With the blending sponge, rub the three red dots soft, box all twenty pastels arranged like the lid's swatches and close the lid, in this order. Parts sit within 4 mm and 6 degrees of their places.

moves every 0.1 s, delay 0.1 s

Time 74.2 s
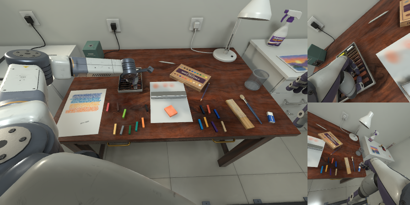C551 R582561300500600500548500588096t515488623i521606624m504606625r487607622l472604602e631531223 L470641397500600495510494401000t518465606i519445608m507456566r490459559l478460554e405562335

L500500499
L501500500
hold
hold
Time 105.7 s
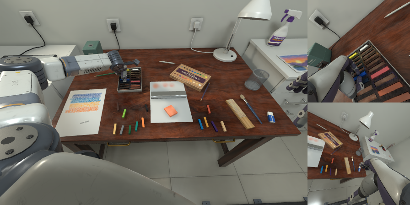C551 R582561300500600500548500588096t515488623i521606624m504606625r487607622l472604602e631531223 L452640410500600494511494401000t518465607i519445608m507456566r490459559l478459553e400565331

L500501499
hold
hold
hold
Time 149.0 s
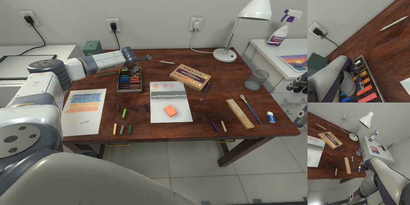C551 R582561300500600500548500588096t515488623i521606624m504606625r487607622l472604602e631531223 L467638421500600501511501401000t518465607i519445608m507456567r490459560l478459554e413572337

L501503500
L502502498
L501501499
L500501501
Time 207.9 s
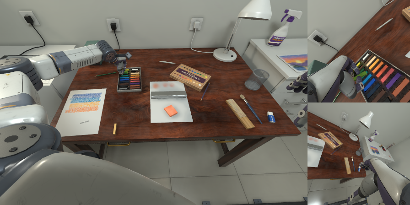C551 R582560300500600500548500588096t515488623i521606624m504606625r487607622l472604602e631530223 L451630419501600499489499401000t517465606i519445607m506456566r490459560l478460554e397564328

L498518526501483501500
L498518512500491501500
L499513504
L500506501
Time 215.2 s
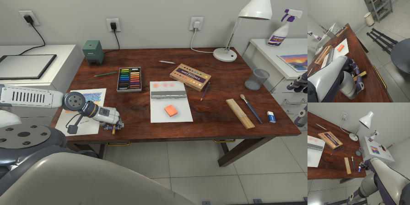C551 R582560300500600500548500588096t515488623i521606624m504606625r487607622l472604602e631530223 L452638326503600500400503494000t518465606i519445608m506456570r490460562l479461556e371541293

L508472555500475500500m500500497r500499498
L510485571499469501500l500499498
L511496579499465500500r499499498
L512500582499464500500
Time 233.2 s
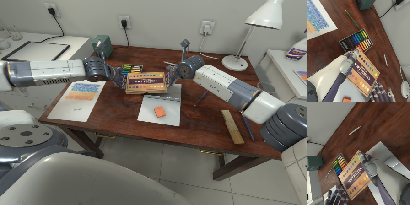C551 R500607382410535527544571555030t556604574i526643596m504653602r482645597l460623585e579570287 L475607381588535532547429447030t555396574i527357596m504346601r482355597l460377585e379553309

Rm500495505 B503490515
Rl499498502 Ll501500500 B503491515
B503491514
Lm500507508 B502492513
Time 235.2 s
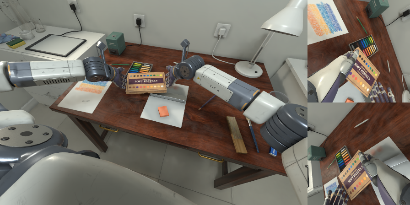C551 R500607382410535527544571555030t556604574i526643596m504653602r482645597l460623585e579570287 L475607382588535532547429447030t555396574i527357596m504347602r482355598l460377585e379553309

B501491513
B501490514
Rm500496505 Lr500505505 B502490515
Rr501494507 B502490515
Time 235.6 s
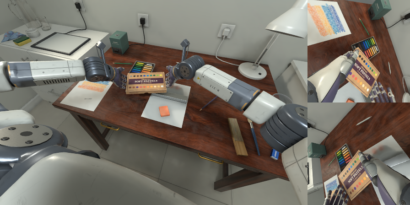C551 R500607382410535527544571555030t556604574i526643596m504653602r482645597l460623585e579570287 L475607381588535532547429447030t555396574i527357596m504347602r482355598l460377585e379553309

Lm500507508 B502490515
Rr501494506 B502490515
B501490515
B501490514
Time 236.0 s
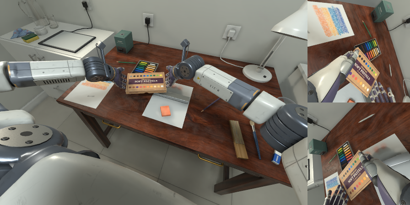C551 R500607382410535527544571555030t556604574i526643596m504653602r482645598l460623585e579570287 L475607381588535532547429447030t555396574i527357596m504346602r482355597l460377585e379553309

Lm500507507 B501491513
Rm500496504r501494507 B501493511
Lr501505505 B501494509
Lm500508508 B500496507
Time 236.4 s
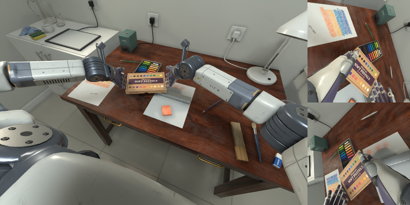C551 R500607382410535527544571555030t556604574i526643596m504653602r482645597l460623585e579570287 L475607381588535532547430447030t555396574i527357596m504346601r482355597l461377585e378553309

Rr501494506 Lr501505506 B500497505
Lr500506506
B500494508
Lr500505506 B501484523
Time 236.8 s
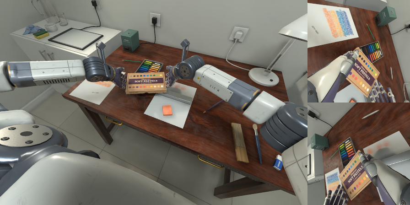C551 R500607382410535527544571555030t556604574i526643596m504653602r483645598l460623585e579570287 L475607382588535532547430447030t555396574i527357596m504346602r483355597l461377585e379553309

Lr500506506 B502472542
Rl500499501 Lr500505506 B502462557
Rr500495506 B501456566
Lm500508508 B498455568
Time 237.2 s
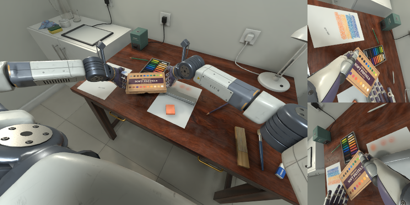C551 R500607382410535527544571555030t556604574i526643596m504653602r483645597l460623585e580570288 L475607381588535532547430447030t555396574i527357596m504347602r483355597l461377585e379553305

B496457565
Rl500499502 B496465555
Rr500495505 B495474541
B496487522
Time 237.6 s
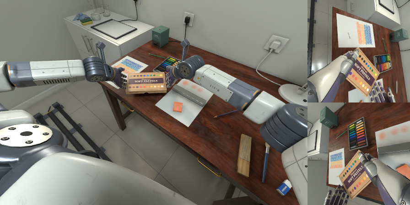C551 R500607382410535527544571555030t556604574i526643596m504654602r482645597l460624585e579570288 L475607382588535532547430447030t555396574i527357596m505347602r483355598l461377585e378553308

Lr500505505
Rr501494507
Lm499507508
hold
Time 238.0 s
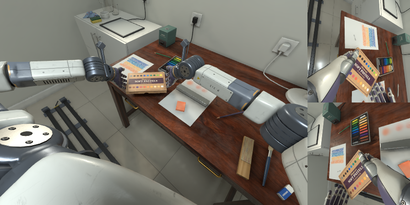C551 R500607382410535527544571555030t556604574i526643596m504654602r482645597l460623585e579570287 L475607381588535532547429447029t555396574i527357596m505347602r483355598l461377585e379553309

Rr501495505l500499501
Rm499496505
Lm499507507
Rm500495506r501494507l500499500
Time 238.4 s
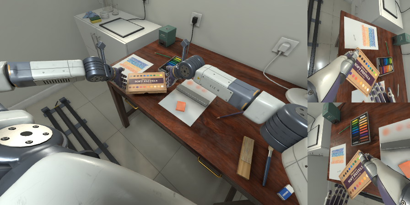C551 R500607382410535527544571555030t556604574i526643596m504654601r482645597l460624585e579570287 L475607381588535532547429447030t555396574i527357596m504346602r482355597l461377585e379553309

Rm500496505
Rm500495506r501493507l500498502 Lm500507508r500505505
Rm500494506
Rm500492508l500498502 Lm500508508
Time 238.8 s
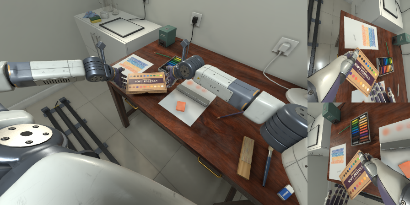C551 R500607382410535527544571555030t556604574i526643596m504654602r482645597l460623584e579570287 L475607381588535532547429447030t555396574i527357596m504346602r482355597l461377585e379553309

R493502498m500493507l500498502 L506501500
R493506498m500496504 L506505499
R493512497 L506512499r500505506
R492517497m500496503 L506518499
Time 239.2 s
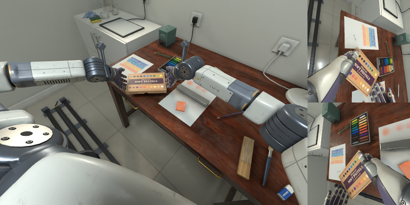C551 R500609382410535527544571555030t556604574i526643596m504653603r482644598l460622585e579571287 L475609381588535532547430447030t555396574i527357596m504346602r482355597l461377585e379554310

R493521497 L506520498
R493520497m500496504 L506519498
R493516497m500495505 L506516498
R492511498 L506511499
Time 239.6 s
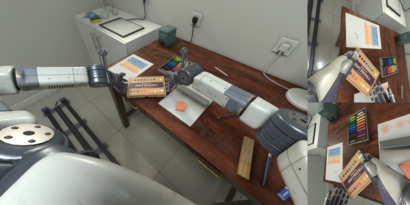C551 R500617382410535527544571555030t556604574i526643596m504653602r483644598l460622585e578575286 L475617381588535532547430447030t555396574i527357596m504346602r482355597l461377585e380556311

R493506498r500495506 L506506499
R493503498500498503500m500495506l500499502 L506503499
Lr500505505
hold
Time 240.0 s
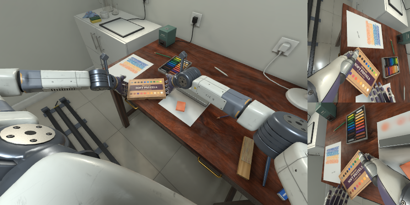C551 R500619382410535527544571555030t556604574i526643596m505653602r482645598l460622585e578576286 L475619381588535532547430447030t555396574i527357596m504347602r482355597l461377585e380557311

Rm500496504r500495505
Rl500499501
hold
R495499498m500496505 L504499499m499508508
R498499498 L500499499
R503498498m500496505 L496498499
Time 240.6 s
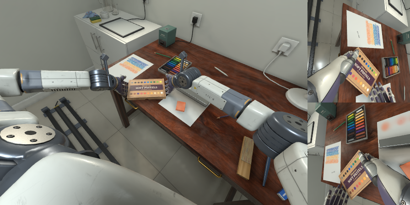C551 R500619382410535527544571555030t556604574i526643596m504653602r482645598l460623585e578576286 L475620381588535532547430447029t555396574i527357596m504347602r482356598l461377585e380557311

R507497499 L492497499500501497500
R510492497l500500499 L490492498m500506506
R511484494m500498502r501498502l500501499 L489484494r500499499
R511475489m500502497r500501499 L490475489m501498499r500496496
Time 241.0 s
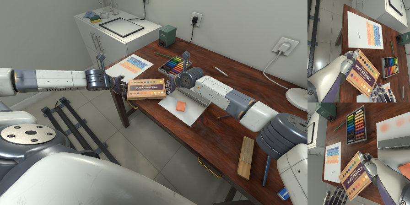C551 R503618381409533526542572556028t556604574i526643596m504650606r482641602l460622586e580577285 L472618380589533531545429447026t555396574i527357596m504353608r482360602l461377585e378554309

R509470483m500504496r500504496 L492469483m501493494
R507469481m500504496r500504496 L495469481m500493493r500497497
R505474482r500503497 L497474482m500496495
R503481487m500500499 L498481487m500498497
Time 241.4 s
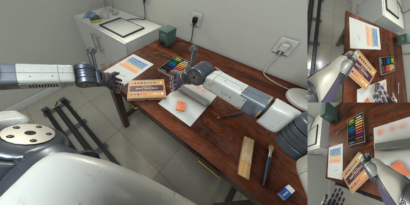C551 R507607375409533526542572556030t556604574i526643596m504653603r482644599l460623585e589571282 L468607374589533531545428447029t555396574i527357596m504348604r482356598l461377585e375545302

R501490493 L499490493
R500495497 L500496497m500497496
hold
hold
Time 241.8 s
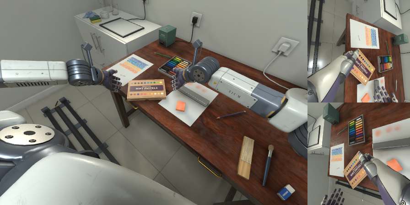C551 R507601371409533526542572556030t556604574i526643596m504653602r482645598l460623585e593569281 L468602370589533531545428447028t555396574i527357596m504349605r482355597l461377585e373541298

hold
B501502499
B503508495
B505517489
B507527483
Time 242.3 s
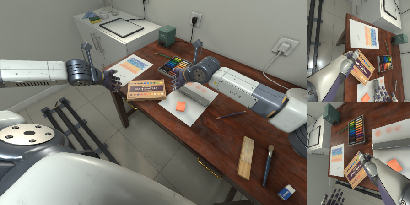C551 R507601372409532526541572556030t556604574i526643596m504653602r482645598l460623585e592569281 L468601371589533531545428446028t555396574i527357596m504349605r482355597l461377585e372541300

B509537477
R498501501 B510545472
B511552468
B512559464
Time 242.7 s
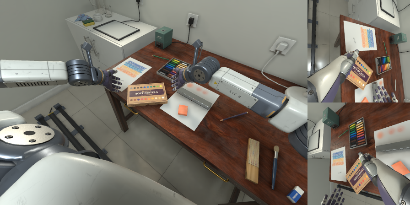C551 R507601371409533526541572556030t556604574i526643596m504653602r482645598l460623585e591569281 L468602370589533531545428446028t555396574i527357596m504349605r482355597l461377585e372541302

B511564461
B509568459
B508570458
B506571457
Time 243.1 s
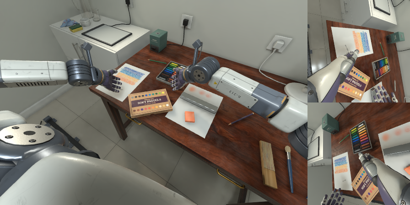C551 R507601371409533526541572556030t556604574i526643596m504653602r482645598l460623585e591569281 L468602370589533531545428446028t555396574i527357596m504349605r482355597l461377585e371541302

B503571458
B501569459
B500565461
B498560464
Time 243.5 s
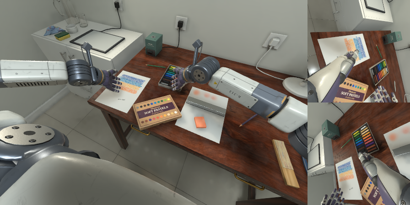C551 R507602371409533526541572556030t556604574i526643596m504653602r482645598l460623585e593569280 L468602370589533531544428446028t555396574i527357596m504349605r482355597l461377585e373541298

B496553468
B495546472
B496537477
B496528482
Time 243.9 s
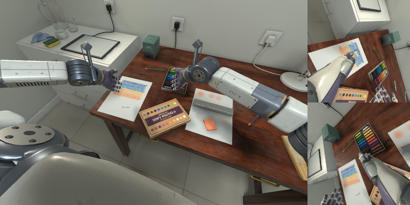C551 R507602371409533526542572556030t556604574i526643596m504653602r482645598l460623585e593569280 L468602370590532531544428446028t555396574i527357596m504349605r482355597l461377585e374541298

B497519488
B499509494
hold
hold
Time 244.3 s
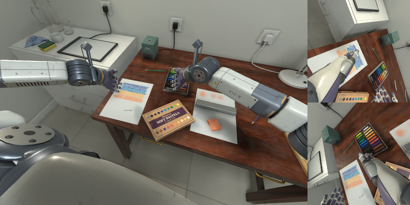C551 R507602371409533526542572556030t556604574i526643596m504653602r482645598l460623585e594569280 L468602370590532531544428446028t555396574i527357596m504349605r482355597l461377585e374541298

hold
hold
hold
hold
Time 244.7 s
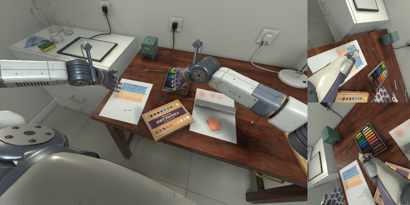C551 R507601371409533526541572556030t556604574i526643596m504653602r482645598l460623585e593569281 L468602370589533531545428446028t555396574i527357596m504349605r482355597l461377585e373541298

hold
L503501493500506500500
L505502486500513500500
L506503481500518500500
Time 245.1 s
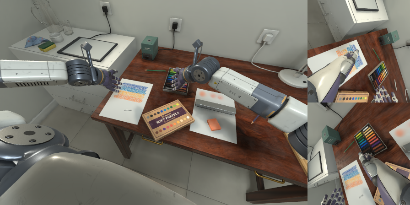C551 R507601371409533526541572556030t556604574i526643596m504653602r482645598l460623585e593569281 L468602369590533528543428445028t555396574i527357596m504349605r482355597l461377585e373541298

L507502480500520500500
L508503480500521500500
L509503480500521500500e504487504
L509503478500522500500
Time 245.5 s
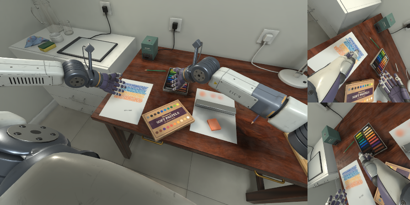C551 R507601371409533526541572556030t556604574i526643596m504653602r482645598l460623585e593569281 L472603361594533503527428436028t555396574i527357596m504349605r482355597l461377585e374536297

L510503475501524500500
L512503473501526500500
L513503473500527500500
L515504470500530500500
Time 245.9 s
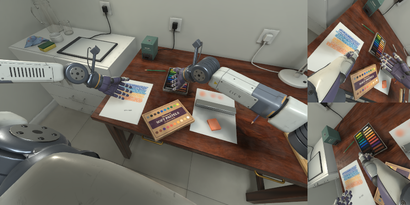C551 R507601371409533526541572556030t556604574i526643596m504653602r482645598l460623585e593569281 L475604350591533474506428431028t555396574i527357596m504349605r482355597l461377585e374537298

L515504469500531500500
L513504472500527500500
L509502480500519500500
L505501489501511500500
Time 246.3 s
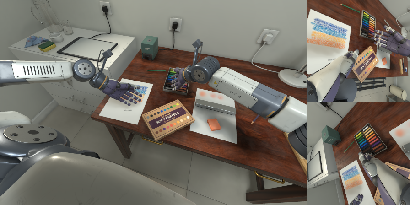C551 R507601371409533526541572556030t556604574i526643596m504653602r482645598l460623585e593569281 L480606337573532440478428434028t555396574i527357596m504349605r482355597l461377585e375546303

L503501495501505500500
L501501498500502500500
hold
hold
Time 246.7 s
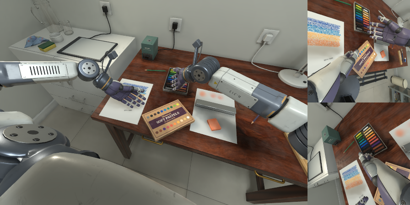C551 R507601371409533526541572556030t556604574i526643596m504653602r482645598l460623585e593569281 L482606333567533433472428436028t555396574i527357596m504349605r482355597l461377585e376548305

R500500499500501500500
R501501492500506500500 L503502502
R502502482500512500500 L507504504
R503503468499520500500e515510487 L512506506
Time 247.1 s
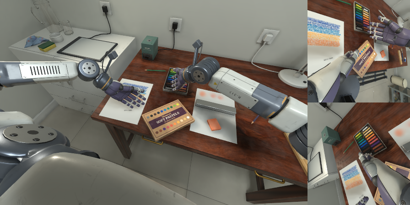C551 R508602370410533530544572554030t556604574i526643596m504653602r482645598l460623585e595568279 L482607334567532433472428437028t555396574i527357596m504349605r482355597l461377585e377550306

R504504458499528500500e511518487 L516508508
R504504451500535500500e502525490 L519509510
R504504446501540500500t500500501 L522510512
R503504443501542501500e477521507 L523511513
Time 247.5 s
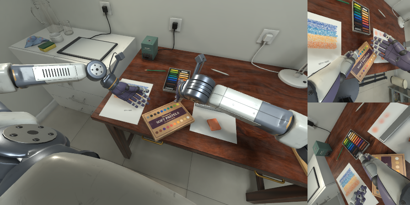C551 R510604354430534563563572531030t556604574i526643596m504653602r482645598l460623585e596577275 L489610337567533433472428437028t555396574i527357596m504349605r482355597l461377585e381558313

R503504443500542501500i500500501e469503519 L523510512
R501510449500537500500e464496523 L521508511
R498519457500529499500 L519507510
R495525469500518500500 L515505508
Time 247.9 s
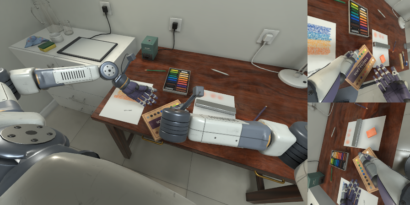C551 R513605335468533589569572499030t556604575i527644597m504653602r482645598l460623585e587578281 L497613341567532433471428437028t555396574i527357596m504349605r482355597l461377585e386565318

R494524481500509500500 L512503506
R496518491 L507502504
R497510496 L504502501
R498505499 L501501501
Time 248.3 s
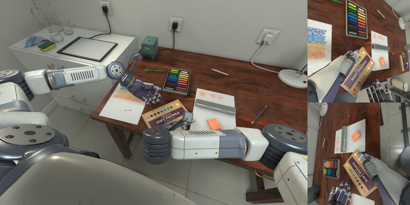C551 R511614326483532593568572488030t556604575i526644597m504653602r482645598l460623585e579585282 L502615344567533433472428437028t555396574i527357596m504349605r482355597l461377585e390570321

R499502500
hold
hold
R501504504 L505504497
R502509508 L509508494
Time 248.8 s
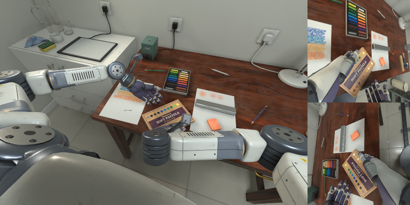C551 R511615326483532593569572487030t556604575i526644597m504653602r482645598l460623585e579585282 L502615344567533433472428437028t555396574i527357596m504349605r482355597l461377585e391570321

R500511511 L510511491
R497510511 L507510490
R494507510 L505507490
R495504508 L504503491
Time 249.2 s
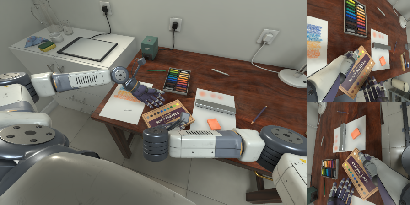C551 R511619330483532593569572487030t556604575i526644597m504653602r482645598l460623585e578586281 L506619341567533433472428437028t555396574i527357596m504349605r482355597l461377585e392572322

R496501507m500499501r500501499 L504501492m500498497
R496500507r499499501l500501499 L504501492
R497500506m499499502r499498502 Lm499504504r500501500
Rr499497503l499500500 L503501495m499501500r500501501
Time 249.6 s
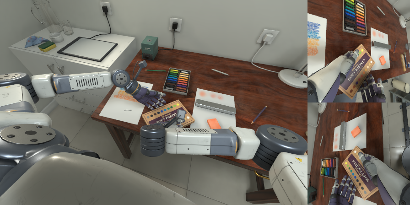C551 R509620332484534593569571486031t556604575i526644597m505656598r483648594l460624584e577586282 L507620339567534434472429435030t555396574i527357596m505346601r482354596l461376584e392572322

Rr499496504 Lm499504504r500502502l499501501
Rm499496506r499496505l500498502 Lm499501499l499502502
Rl500498502 L502500496m499505503r500503503
R499497505502499502500l500498501 L502498497m499501499
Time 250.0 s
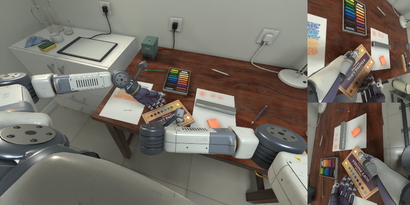C551 R509620332484535593569571486032t556604575i526644597m505657598r483648594l460625583e576586283 L507620339567535435473429435030t555396574i527357596m505346601r482354596l460376584e392572322

R500493507502498502500r499494506l500497502 L502494500497500499500m499503501
R501486514502495502500m499495505r499494506l500497503 L503487506497497499500m499502499l500502503
R503477521502492501500m500495505r499494507l500497504 L504478513498494499500m500504503r501503504l500503503
R505476531503489501500m500496505r499495506e519471504 L505477522498491498500m500502502
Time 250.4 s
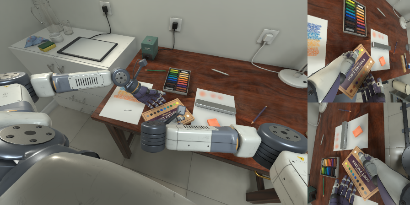C551 R510618334482535592569571487031t556604575i526644597m504656599r482646595l460623583e578584283 L507617340568534436474429435030t555396574i527357596m504345598r481353594l459376583e392572322

R507481542503485502500m500493507r499495506e523464503 L507483533498487498500m500502503r502505506l500502502
R509489550502483502500m500493508r499494507l501497503e524469499 L508491540498484498500m500502503r502504505l501504504
R510493555502482502500m500494507l501497503 L509494543498483498500m500503504r502505506l501503504
R509494554502481502500m500493507r500494507l501497503 L510496542497483498500
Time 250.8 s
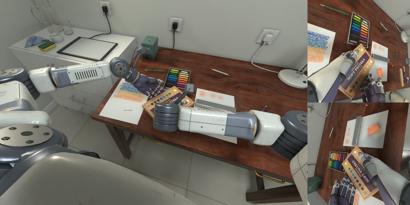C551 R513611349466535588571571499031t556604575i526643597m504654601r482646596l460623585e585572284 L509610354579535449486430430030t555396574i527357596m504345598r482353594l460376583e393570324

R509494554502480502500l501499502 L511496543498483498500m500503505r501506507l500504504
R508494554502480502500r500494506 L511496542498483498500l500505506
R508494556502480502500r500495505l501498502 L512496544498483497500r501507508
R507494555502481503500m500493507l501498502e493496504 L513496543498483497500m500504505r501507508e520505514
